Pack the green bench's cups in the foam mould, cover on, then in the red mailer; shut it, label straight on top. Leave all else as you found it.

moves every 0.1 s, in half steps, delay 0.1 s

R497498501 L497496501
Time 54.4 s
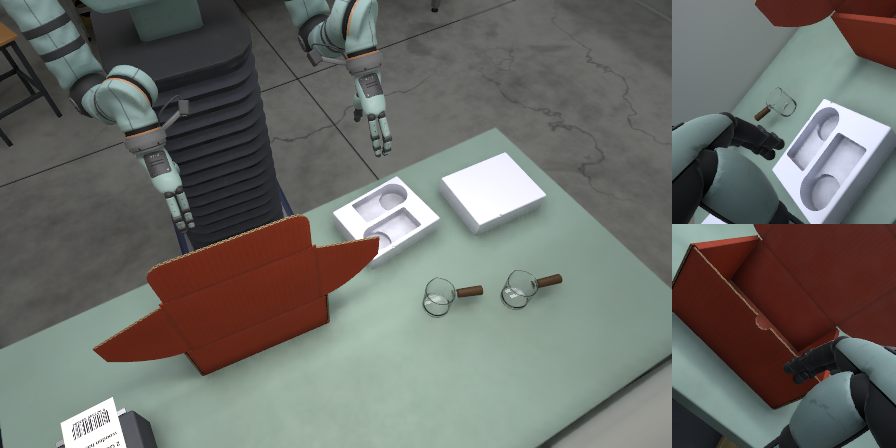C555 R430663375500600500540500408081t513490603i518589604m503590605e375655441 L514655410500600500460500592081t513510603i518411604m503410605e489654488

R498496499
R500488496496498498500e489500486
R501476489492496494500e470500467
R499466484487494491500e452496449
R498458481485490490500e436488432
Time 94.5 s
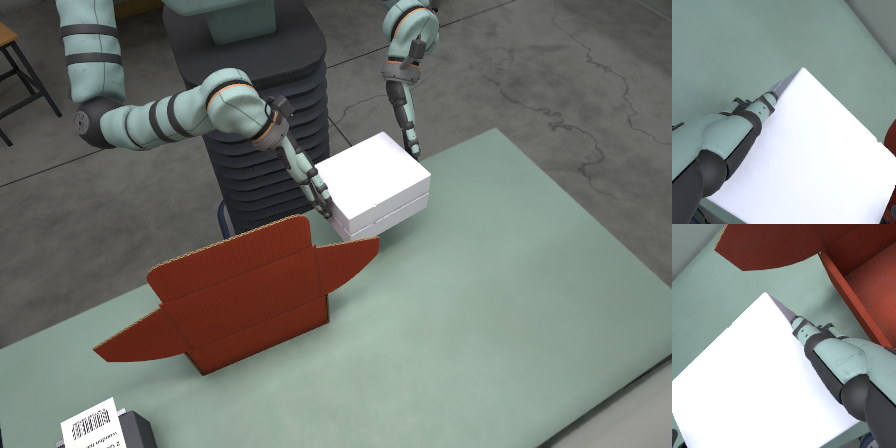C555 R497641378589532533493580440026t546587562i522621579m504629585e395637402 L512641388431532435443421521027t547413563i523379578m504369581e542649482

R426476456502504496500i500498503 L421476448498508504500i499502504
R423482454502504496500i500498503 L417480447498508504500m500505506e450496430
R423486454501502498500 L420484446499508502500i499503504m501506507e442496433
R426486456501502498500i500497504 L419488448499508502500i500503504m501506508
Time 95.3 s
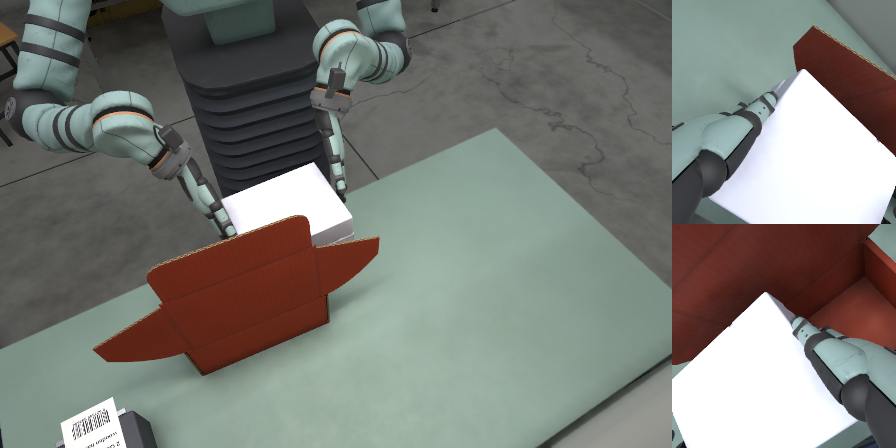C555 R464637356592532525488580441025t546587562i522621580m504629586e371632402 L481637365426533441445421526027t547413563i523379580m504369582e523644455

R437502457501502498500i500495506 L430502449m500507509
R439504458501502498500 L431502451498506504500i499504505m500508509
R452502467502502496500 L442502459498508504500i499504505m500507508
R466500478502502496500m500494506 L456500471m500508508
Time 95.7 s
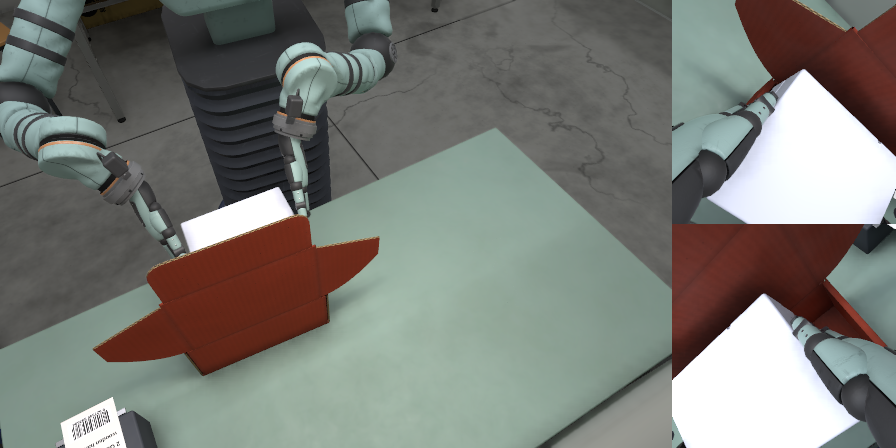C555 R450639346592532522486580441025t546587562i522620581m504629585e364629403 L467639354424533444446421527026t547413563i522379580m504370584e515638446

R487498491i500497504 L476498486
L490496497m501508508
R508494506m500493507 Li500504505m501507508
Lm501508508
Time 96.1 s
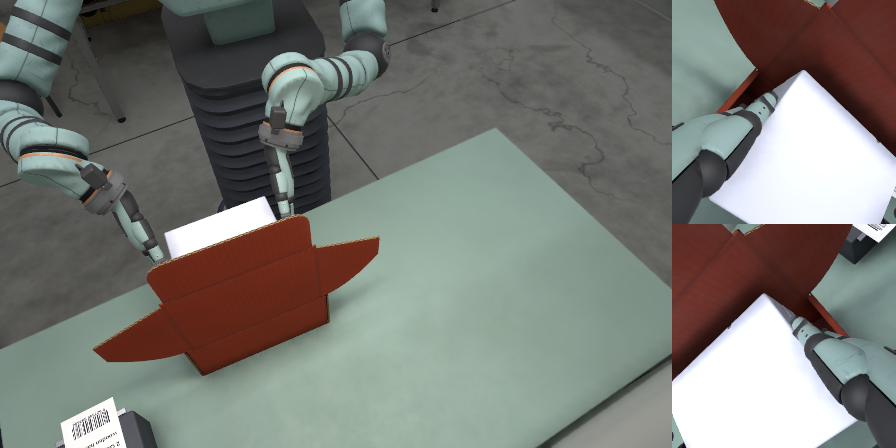C555 R447639344592532520485580441026t546587562i523621581m503629585e363628403 L465639352424533444446421528026t547413563i522379581m504371585e514637444

Ri500497503 Lm500507508
L494496499i500505505
R512498499504498500500e518502491 L497498492503502504500i501504504
R517504493508500502500 L500504487508500506500i501505505
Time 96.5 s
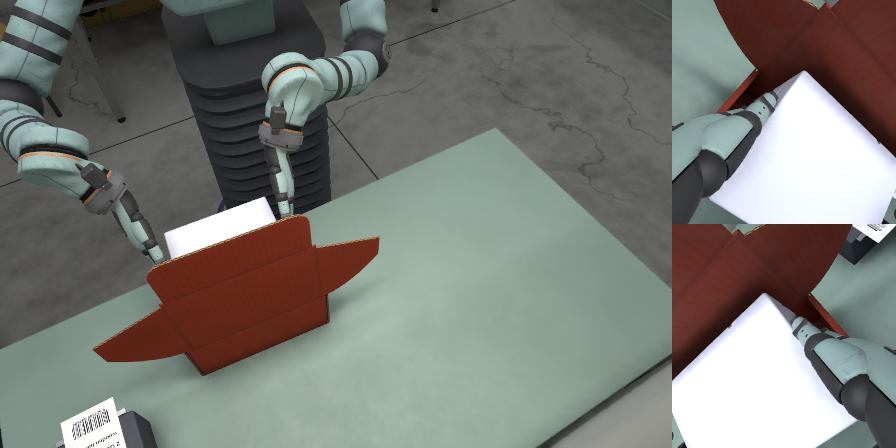C555 R447639344592533520484580442026t546587562i523621580m503629585e364628403 L465639351424534445446420527025t547413563i522380582m504371586e513636444

R518522496508502502500i500496504m501493508 L499522488506500505500i501503503
R514544503502502501500 L494544495502500501500i500503503e504502502
R514564507498502504500i500496505m501492508 L489566499501496498500e514500503
R518578509497506505500i500496505 L488578496502492496500e504500500
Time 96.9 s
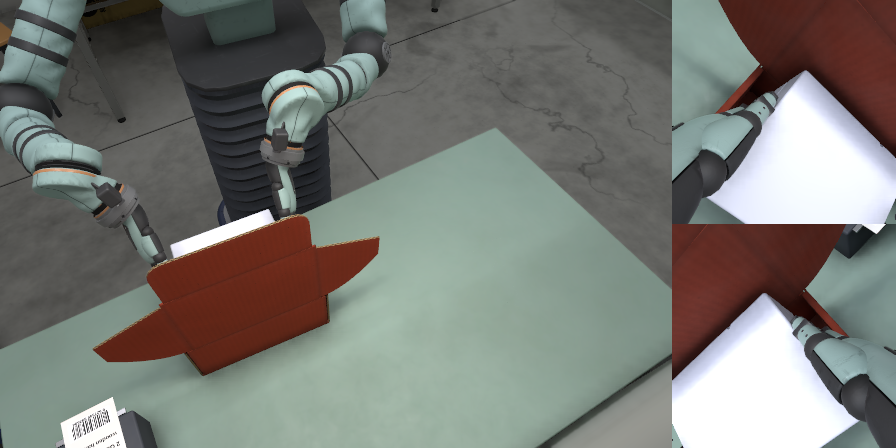C555 R449649342591537518478580444026t546587562i523621580m504630585e367631404 L465649349426537444444420521026t547413563i523380581m504371585e514636443

R521584508496510507500 L488582494504490493500e486500497
R523582507495514509500 L484580492505488491500i499503503e485490486
R521566508496510507500 L488566494504490493500e494482481
R516548508498504504500 L491548495502494496500i499504504m501508507e493486487
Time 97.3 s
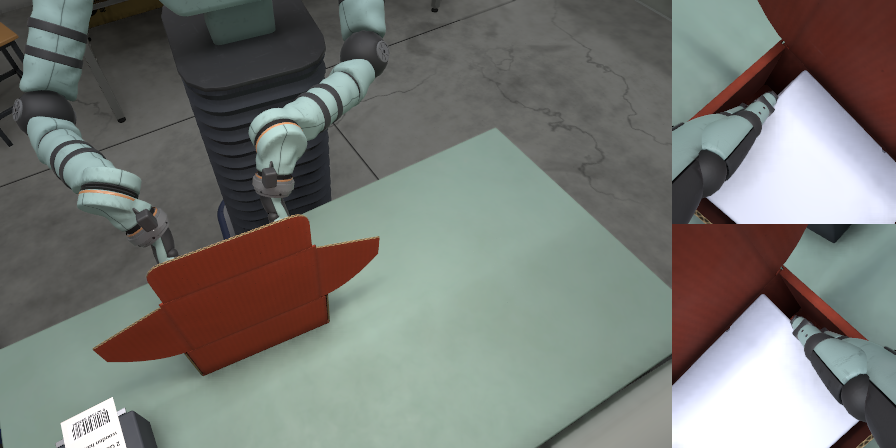C555 R452667342589545508467576444026t546587562i523621581m504629585e372638408 L463667347435545439436425513026t547413563i523379580m504370585e512634441

R512530506500502500500 L494530499e495492493
R510516507m500492508 L495516502e500494496
R506508505497500501500 L498508504500500500500i500504505m500508507e498492495
R502504501496502507500 L501504503503498495500i500505505m499507507e492492494
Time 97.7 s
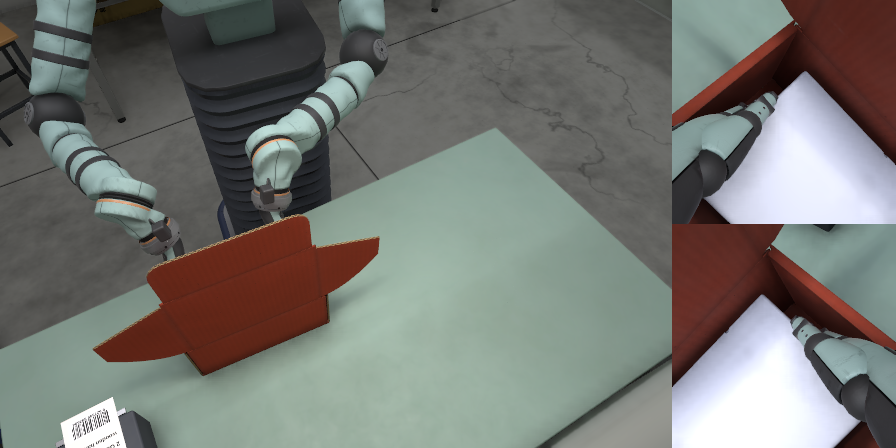C555 R452672342588547505464574443025t546587562i523620582m504628586e373640410 L464673347438547438433426511025t547413563i522380581m505372586e512633440

R500502500496504507500i499497504 L504502502504498493500i500504504e487498495
R500500500497502505500i499497503m500494506 L504502502503496495500e487502498
R502498501498502504500i499499501 L503498504i500502502e489502499
Ri499499500 L501496503501500498500m500502503
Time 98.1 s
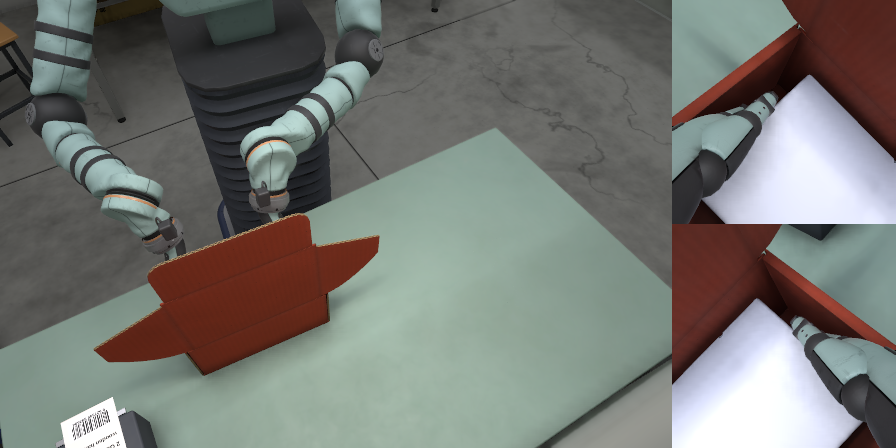C555 R452674341585552502458570443021t546587562i522617585m504623591e374640409 L464674347442552437430429507021t547413563i522383585m504375590e509633440

Ri499501498m499499501 Li500499499m500501502
Ri500502497m499500500 Li500497498m500501501
Ri500503497m500501499 Li500497497m500502502
Rm500502498 Li500498498
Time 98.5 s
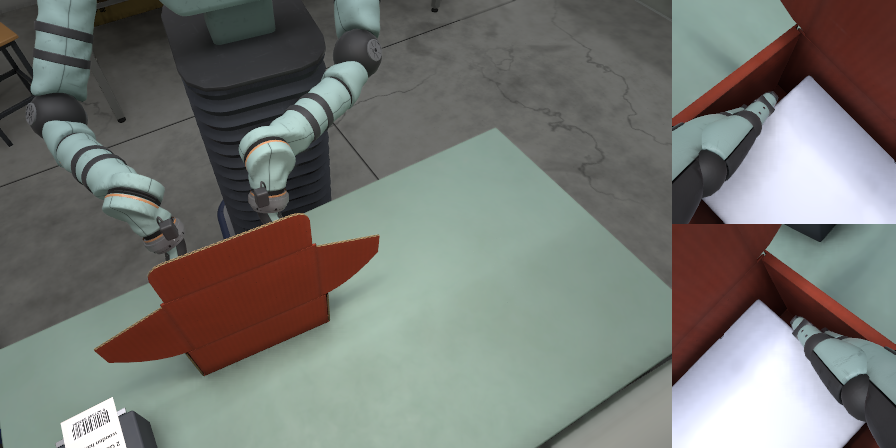C555 R452673341585552502458571443022t546587562i522619582m504624591e374640409 L464674347442552438429430507023t547413563i523380583m503375589e509633440

Rm500501500 Li500498497m500501501
Rm500501499 Li500498497
Rm500502497 Lm501500500
Rm500500499 Lm501499499
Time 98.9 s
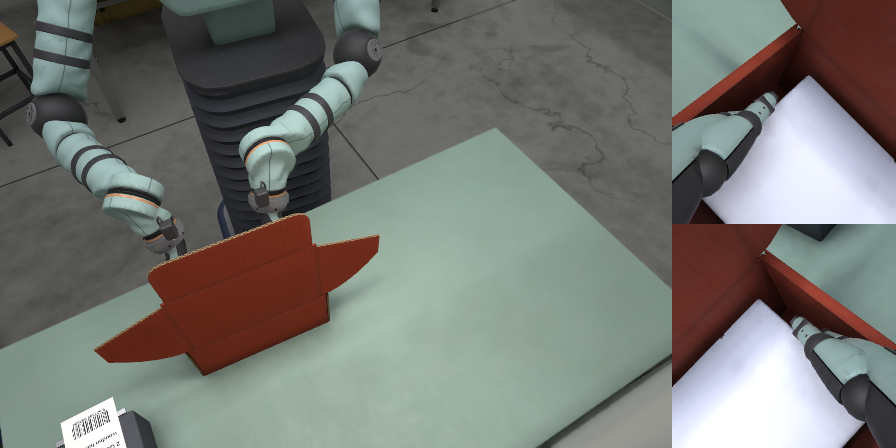C555 R452673341585552502458571443024t546587562i522620581m504626589e374640409 L464674347442552438429430507023t547413563i522381584m503375589e509633440

Rm500502497 Lm501499498
Lm500497497
Rm500503496 Lm500497497
Rm500503495 Li500498496
Rm500504495
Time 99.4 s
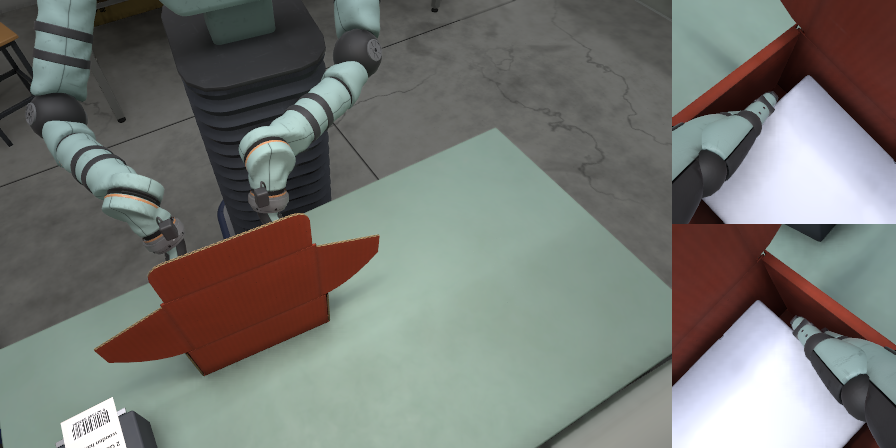C555 R452673341585552502458571443024t546587562i522620581m504627588e374640409 L464674347442552438429430507025t547413563i522381583m504371586e509633440

Rm500504495 Li500499498
Li500500499
R500492504496500498500m500503496 L500492504496500498500
R499484506493500496500m500502498 L499484506492500498500i500500499e492514512
R499466506493500496500m500502498 L499466506492500498500i500500499e492514512
R500448504m500502497 L500446504i501497496e495504502
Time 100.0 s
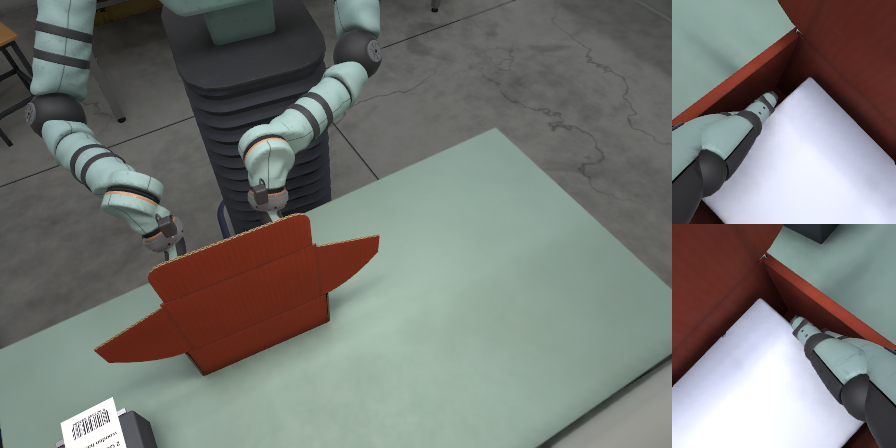C555 R452671341586550500459570441025t546587562i522620581m504629586e372640410 L464671347442551436429431509023t547413563i522383586m504371586e508635442

R501430503 L503430504497500501500
R499418502502498496500 L503418504498502504500
R495408502504494493500 L506410505496504507500
R487406503505490489500m500502498 L508408511495508511500i500497496e519492494
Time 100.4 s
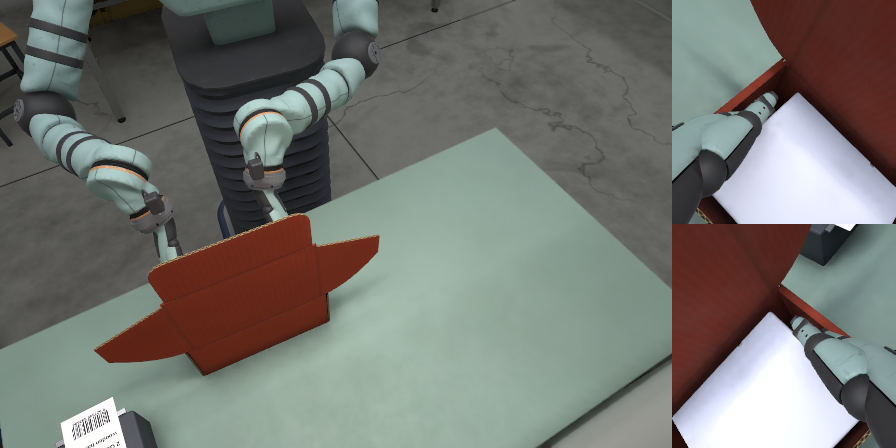C555 R451656342587549501461570440025t546587562i522620581m504628587e369635406 L464656347441549436430430511024t547413563i522382585m504371586e509634441

R476420517509488487500 L511422523496510516500e529498501
R462440535511488488500 L510440537500512518500e526510511
R451456547514486489500m500501498 L510454547502514519500e521518520
R446464553516486490500 L507462553502514519500e518520522
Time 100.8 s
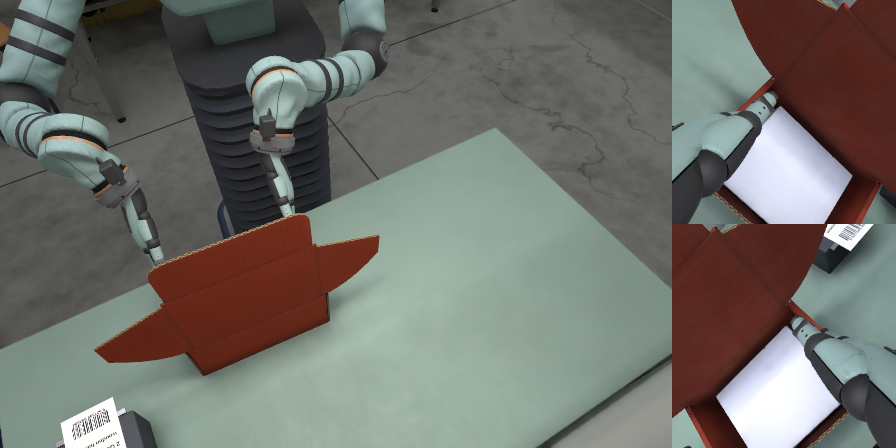C555 R445641346591541511473577443026t546587562i522620581m504630585e360629406 L466640353431540440439422518024t547413563i522382585m504371586e514636444

R442466556516486490500m500499500 L507466553504514518500e518518522
R445468555518486491500m500499501 L507470553504514518500e514518521
R465478538513490493500 L504478536503510513500e506512514
R487490516
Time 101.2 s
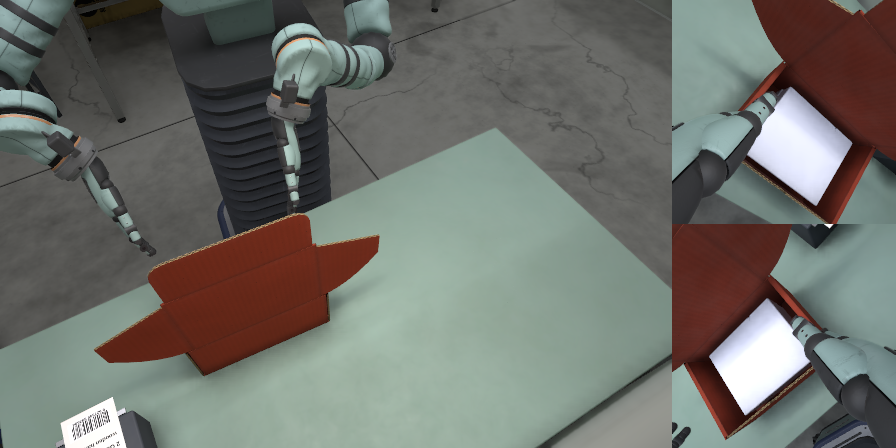C555 R433633358592532524483585450025t546587562i522620581m504629585e348624411 L467633364421532448452415521024t547413563i522382584m504371586e517640448

L503498504
hold
hold
hold
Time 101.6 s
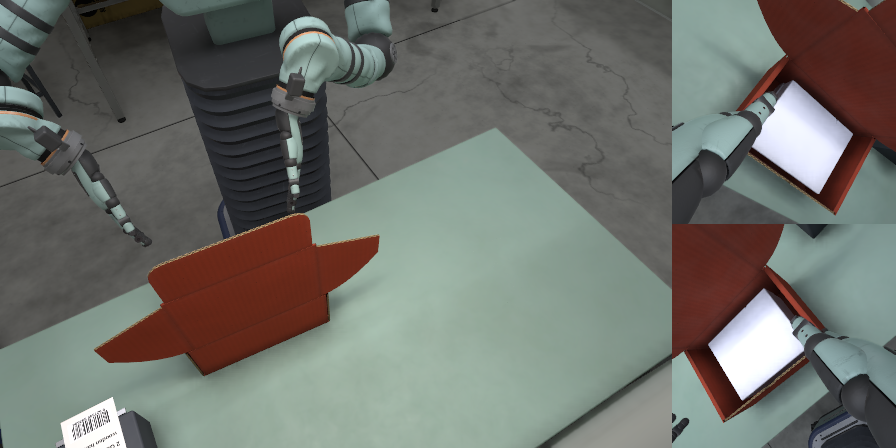C555 R432633359592531525485586451025t546587562i522620581m504629585e348624412 L467633365420532449453414521024t547413563i522382584m504371586e517640448

hold
L500496504
hold
hold
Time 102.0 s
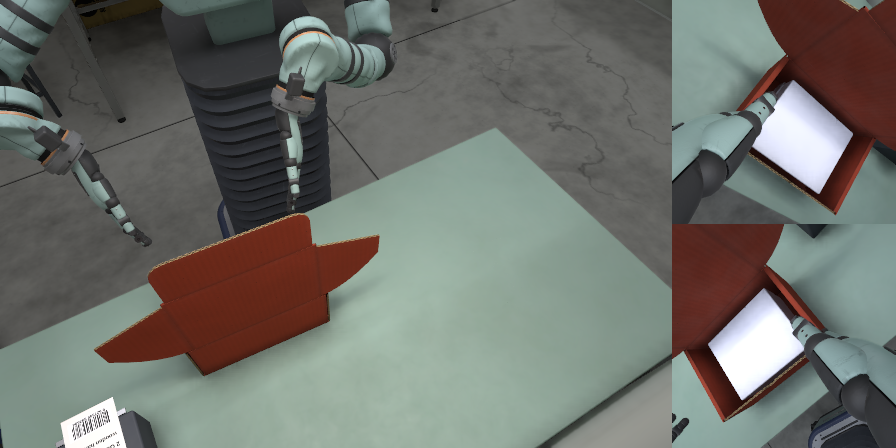C555 R432633359592531525485586451025t546587562i522620581m504629585e348624412 L467633365420532449453414521024t547413563i522382584m504371586e517640448

hold
B501494504
B504481511
B507466520
B510455527
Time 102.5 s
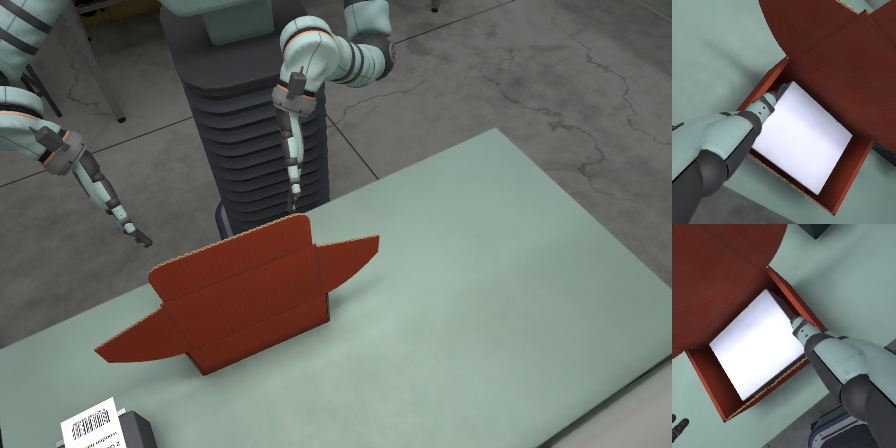C555 R432632357591532527485585450025t546587562i522620581m504629585e344624404 L467632364421531447453414520024t547413563i522382584m504371586e511640446

B512448531
B513446532
B512450530
R508494506499498502500 B509459525
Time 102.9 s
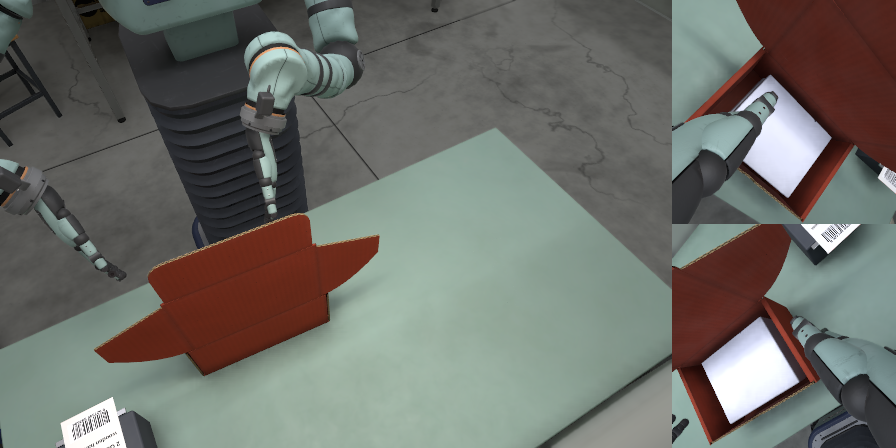C555 R423634340588530536491586450025t546587562i522620581m504629585e333624381 L457633351426532440450415515024t547413563i522382584m504371586e496640439

B506472517
B503487508
hold
hold
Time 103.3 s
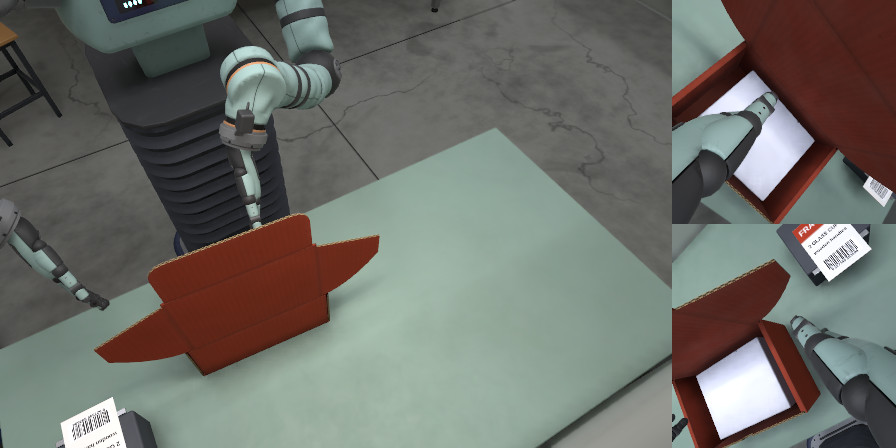C555 R421633334586531540493586449025t546587562i522620581m504629585e330624373 L454633346429532437450414513024t547413563i522382584m504371586e491640437

hold
hold
hold
hold
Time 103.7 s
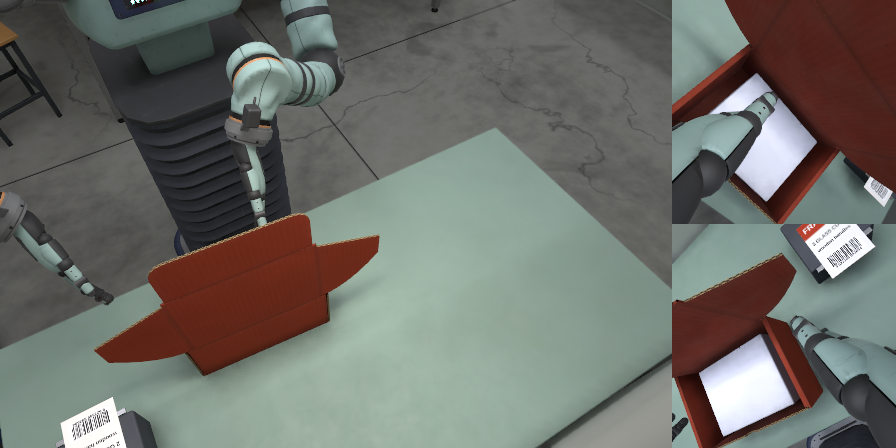C555 R422633335586531540492586449025t546587562i522620581m504629585e330624373 L455633346429531437450414513024t547413563i522382584m504371586e491640436

hold
hold
hold
hold
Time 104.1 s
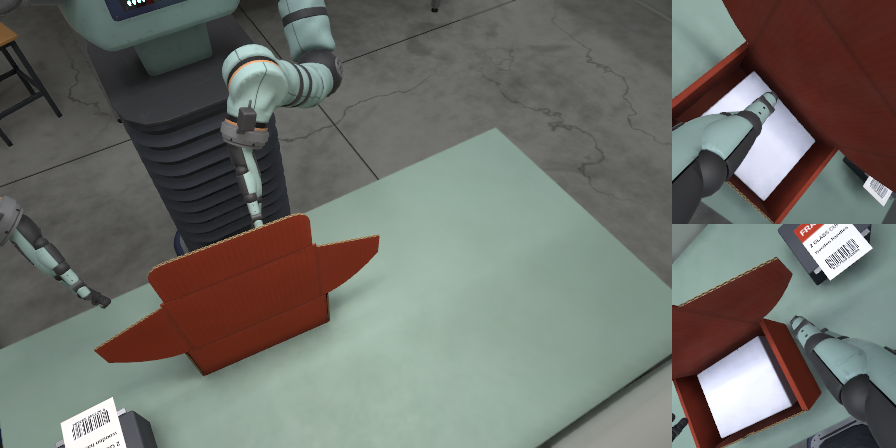C555 R421633335586531540493586449025t546587562i522620581m504629585e330624373 L455633346429532437450414513024t547413563i522382584m504371586e491640436

Lt506504502i499500500m500503503
Lt518523514i496509508m499526517
Lt515548529i493520515m499570513
Lt490569538i492524516m501585480
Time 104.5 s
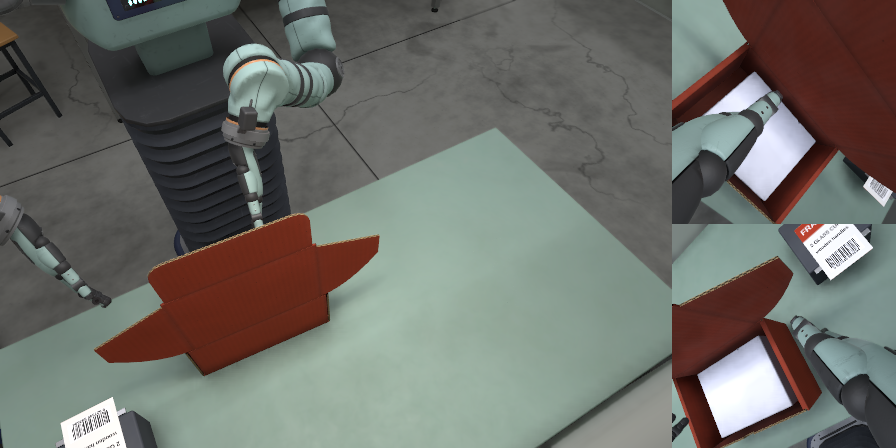C555 R421633335586531540493586449025t546587562i522620581m504629585e330624373 L455633346429532437450414513024t558424570i519388591m503387598e491640436

Lt453577529i495518510m502562462
Lt456553515m502524466
Lt467529502
Lt486513497m500501494
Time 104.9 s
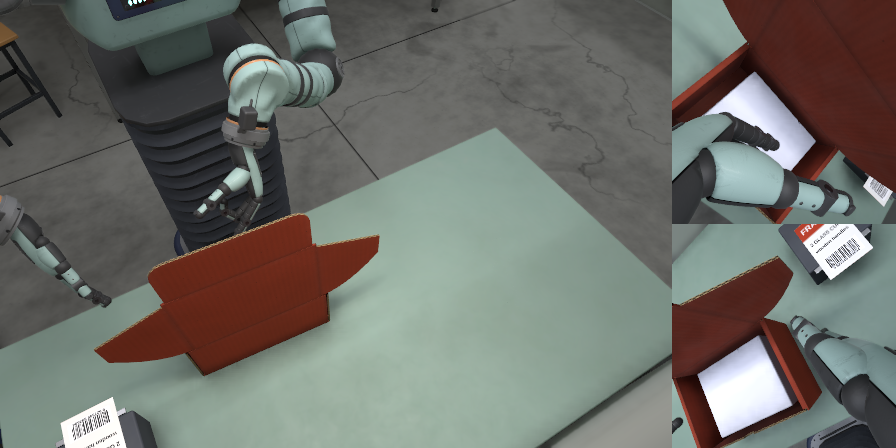C555 R421633335586531540493586449025t546587562i522620581m504629585e330624373 L455633346429532437450414513052t523502606i513411604m505463567e491640436

Lt492507498m500500496
Rt506496502i499497503m500496504
Rt518477514i496489511m499470519
Rt515452530i493482516m500428512
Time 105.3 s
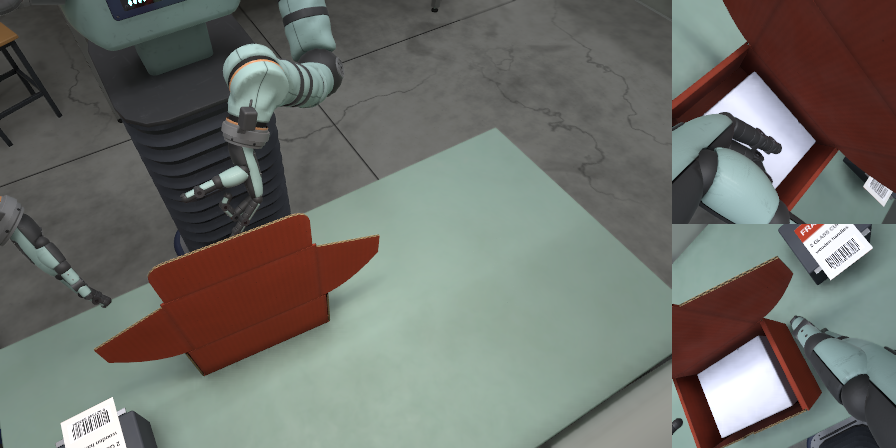C555 R421633335586531540493586449025t550585564i521619583m504626588e330624373 L455633346429532437450414513061t513511603i513412604m505463563e491640436

Rt491431538i493477517m501418482
Rt453423529i495481512m502441459
Rt455446515i497485507
Rt466469501
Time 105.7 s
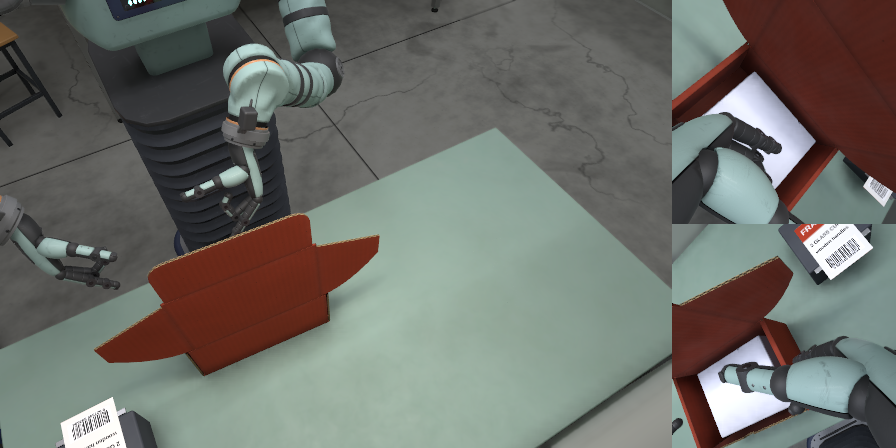C555 R421633335586531540493586449044t537510606i514595602m505539572e330624373 L455633346429532437450414513061t513511603i513412604m505463562e491640436

Rt486487497m500499495
Rt493494498
Ri500503499m500500499
hold
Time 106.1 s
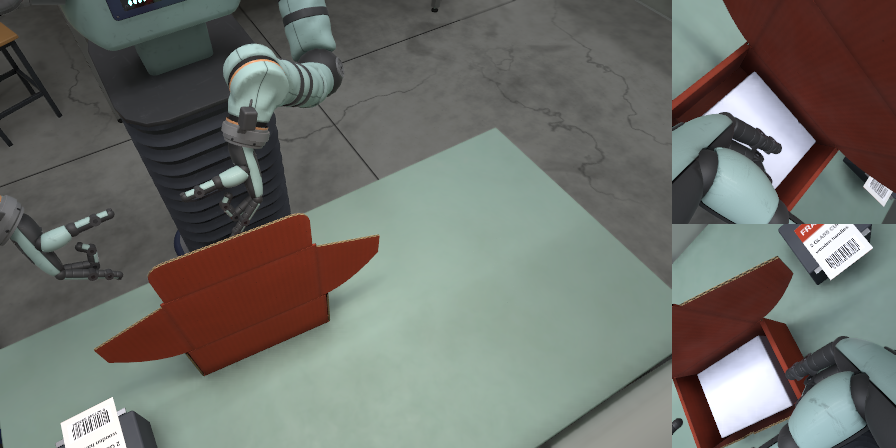C555 R421633335586531540493586449059t514490603i513586605m505537563e330624373 L455633346429532437450414513061t513511603i513412604m505463562e491640436

hold
hold
hold
R511484492487490503500t499506501i500498501 L497504505497508492500t500497501i499503501
R521468477472478506500t500512501i500492501 L495512506496516482500t500491501i499508501
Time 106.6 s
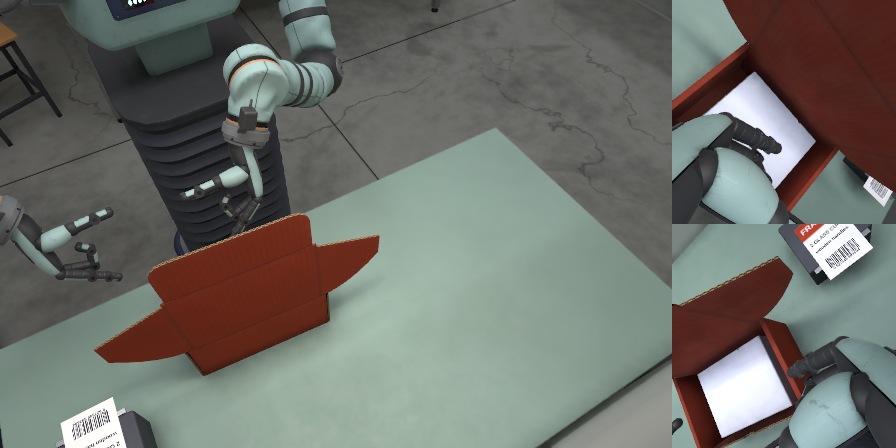C555 R422633334586532541493585448060t513490603i513588604m505537563e331623372 L455633346429532438450415514061t513511603i513412604m505463562e491640437

R532452464458468508500t500515501i500488501 L492520507494526472500t500487501i500512501
R541444456448460509500t500512500i500488500 L487526507492532467500t500488500i500511500
R546440454445458510500t500512500i500488500e569476452 L487528507489534465500t500489500i500510500
R545438456444458509500t500513500i500488500 L487526509490534463500t500488500i500511500
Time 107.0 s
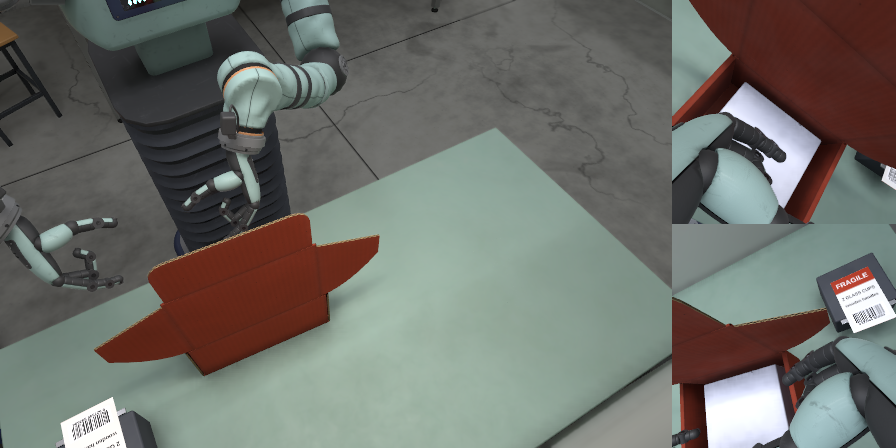C555 R428624325571552548505563423038t513505605i513575605m505537563e343617362 L452639348426545450437429530041t513497604i513426606m505463562e494639437

R548438459444458509500t500513500i500487500 L487526509491534464500t500487500i500511500
R552438464444458509500t500501500i500497500 L484526510491534464500t500489500i500511500e528482494
R563438469444456509500t500507499i501493499m500500499 L484526510490534463500t500492500i500506500e539474490
R568442476446460509500t500499500i500498500m501500500 L487526509490534463500t500502500e540466487
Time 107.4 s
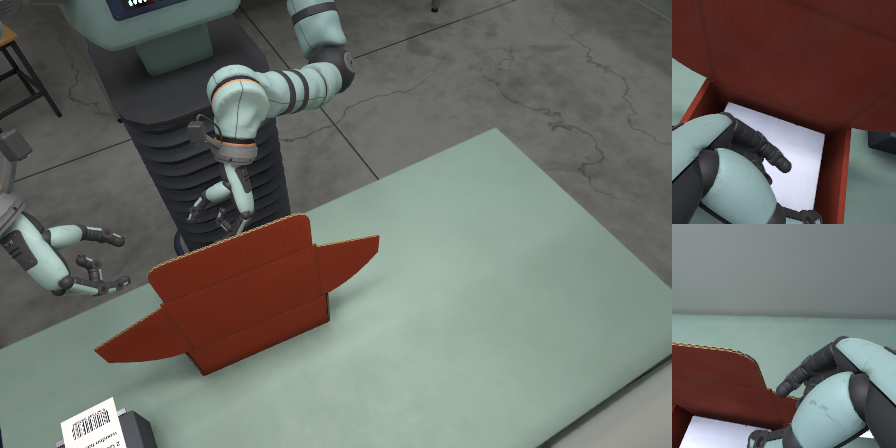C555 R439612316551576541530529409022t513516605i513564605m505537562e359610354 L449646349430562465430451552021t513484605i513438606m505463562e500636436

R551460488463474506500t500503500i500495500 L487528509491534464500t500494499i501510498m500500499e533466483
R528480498481486502500t500505499i500495499 L486528511491534464500t500497500i500502500m501500500e520474488
R510490503491494500500t501517496i502484496m500500498 L483526512491534464500t500493499i500507499m500500499
Rt500501500i500499500m499500500 L481526511491534464500t500500501i499497500m500500501
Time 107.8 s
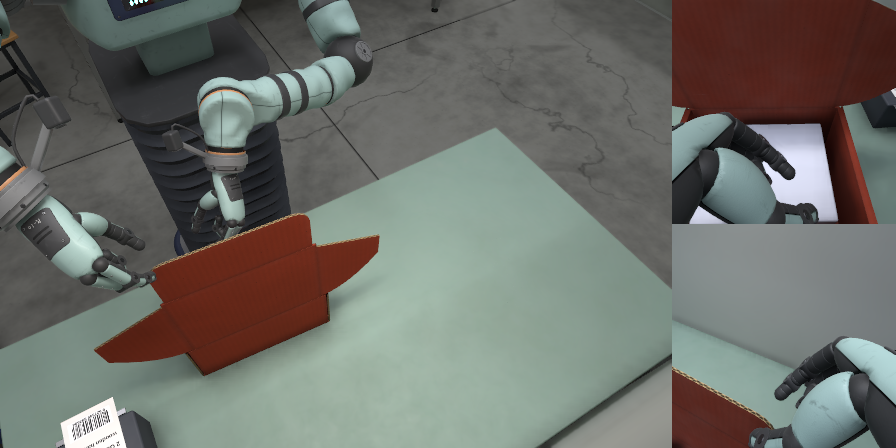C555 R448605312541586530546510412014t513521604i513557604m506537562e367608352 L446654351443578477436475573014t513480604i513444605m506463562e504630433

Rt500507499i500493499m499500499 L482528509491534464500t500501500
Rt499493502i498508502m500500501 L482526509490532466500
Ri499506501m500500501 L487522509492528471500
L492516507495520479500
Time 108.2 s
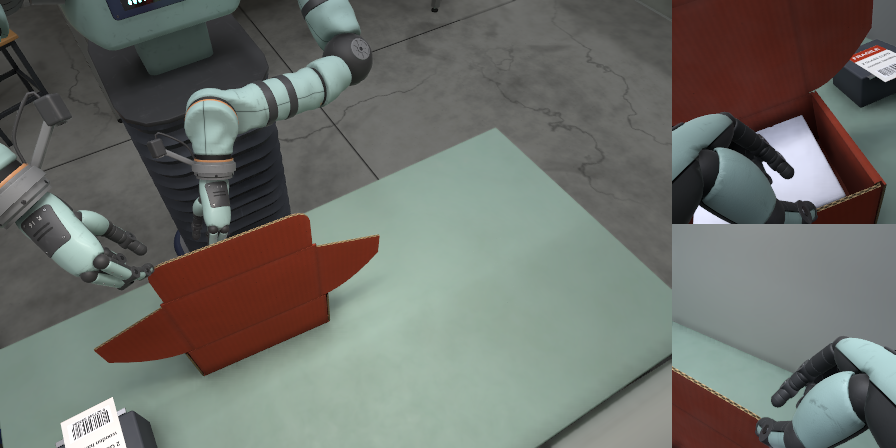C555 R447605312541586530546509412008t513525604i513554604m505537562e367608352 L443661353460590483452495588015t513480604i513442605m505463563e504629431

L495506504496510489500
L498498504499504497500
hold
hold
